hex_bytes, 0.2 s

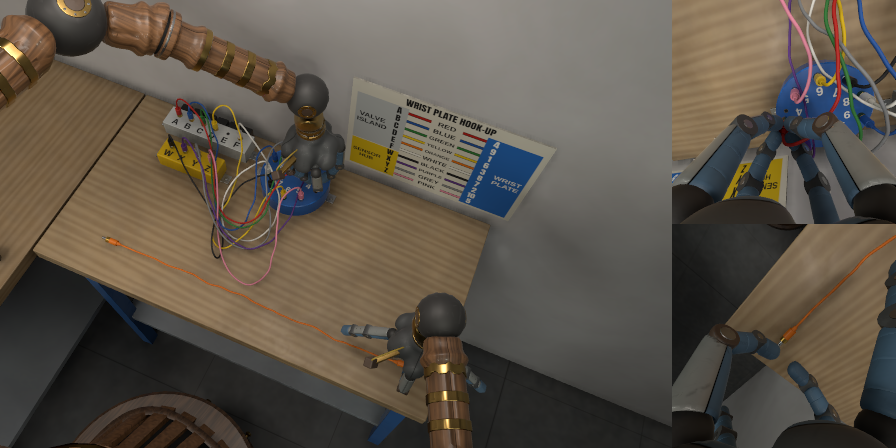R 209 1183 291, 0 100 0, 39 0 92, 22, tips 0 -21 163, 146 0 157, 0 21 163, -145 0 159. L 7 1136 697, 8 100 -2, -99 7 -11, 8, tips 0 14 178, 14 0 180, 0 -14 178, -13 0 178. Base. Camera 1243, 4 89 45, 100 -5 0

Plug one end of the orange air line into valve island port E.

8048028C5800800800E318008008008008008008008008008008008007FB804814800800800FFF800800800800800800800800800800800800800800800
